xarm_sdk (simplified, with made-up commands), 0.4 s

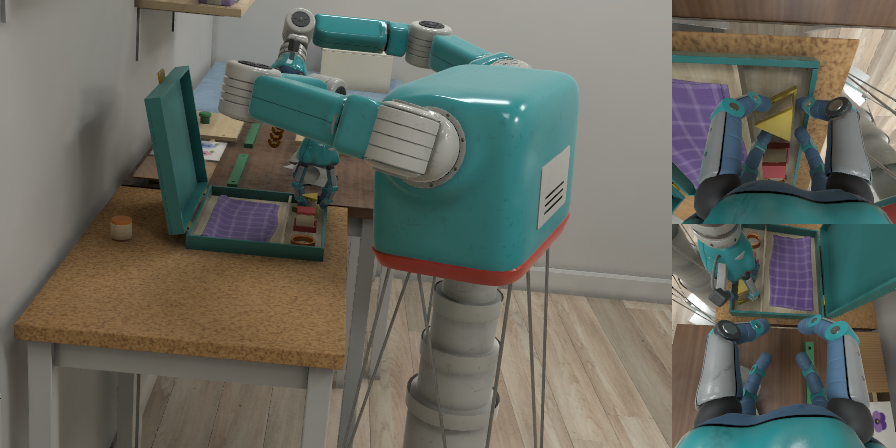R 515 -190 175, -23 68 -70, 91 -12 -41, 46, tips 0 -30 123, 29 0 123, 0 30 123, -30 0 123. L 368 -85 38, 0 2 -100, -30 -95 -2, 42, tips 0 27 123, 28 0 123, 0 -28 123, -27 0 123. Base. Camera -428 1554 634, 39 -86 -33, -89 -44 10
right.set_servo_cartesian([514.8, -190.3, 175.1, -149.7, -35.9, 63.8])
right.set_gripper_position(309)
right.move_thumb(0.0, -29.6, 122.9)
right.move_index(29.4, 0.0, 122.9)
right.move_middle(0.0, 29.6, 123.1)
right.move_ring(-29.7, 0.0, 122.6)
left.set_servo_cartesian([367.7, -84.8, 37.5, -179.1, 0.1, -17.4])
left.set_gripper_position(281)
left.move_thumb(0.0, 27.4, 122.9)
left.move_index(27.5, 0.0, 122.7)
left.move_middle(0.0, -27.7, 122.7)
left.move_ring(-27.5, 0.0, 123.0)
base.move(0.0, 0.0, 0.0)

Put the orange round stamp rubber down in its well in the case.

right.set_servo_cartesian([514.7, -190.3, 175.1, -149.7, -35.9, 63.8])
right.move_thumb(0.0, -29.8, 122.7)
right.move_index(29.8, 0.0, 122.0)
right.move_middle(0.0, 29.5, 123.1)
right.move_ring(-30.3, 0.0, 122.3)
left.set_servo_cartesian([368.6, -76.4, 86.0, -179.1, 0.1, -17.5])
left.set_gripper_position(366)
left.move_thumb(0.0, 34.3, 122.9)
left.move_index(34.5, 0.0, 122.7)
left.move_middle(0.0, -33.7, 122.7)
left.move_ring(-34.3, 0.0, 122.9)
